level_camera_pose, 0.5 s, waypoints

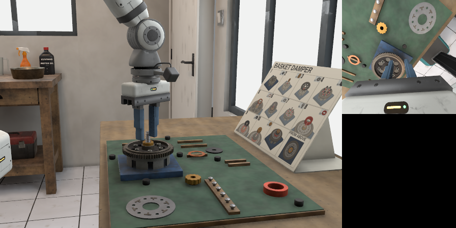R -56 210 783, 0 100 0, -69 0 -72, 31. Base. Camera 1155, 0 21 98, 100 0 0
R486553446500600500431500428031 B500500500

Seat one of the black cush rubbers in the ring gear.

R486563438499600500410500456031
